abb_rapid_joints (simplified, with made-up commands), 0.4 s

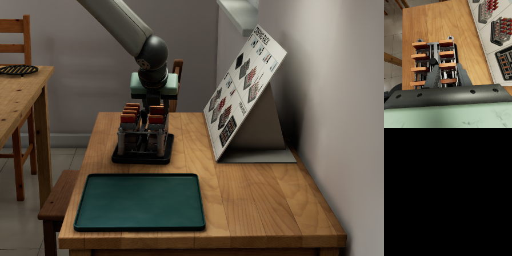R joints 16 43 21 97 38 44 67, 599 137 126, 6 64 -77, 100 -9 0, 37. Torso joints 582. Base. Camera 600 -1338 564, 6 95 -31, 100 -5 2
MoveAbsJ [16.2,43.4,21.5,97.3,37.5,44.4,66.6], v10, fine, tool0;
g_MoveTo 36.6;
Set_torso [581.7];
Set_base [0.0,0.0,0.0];

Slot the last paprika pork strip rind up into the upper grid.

MoveAbsJ [17.0,44.8,22.5,97.3,36.9,43.1,66.3], v40, fine, tool0;
g_MoveTo 40.6;
Set_torso [580.8];
Set_base [0.2,0.0,0.0];
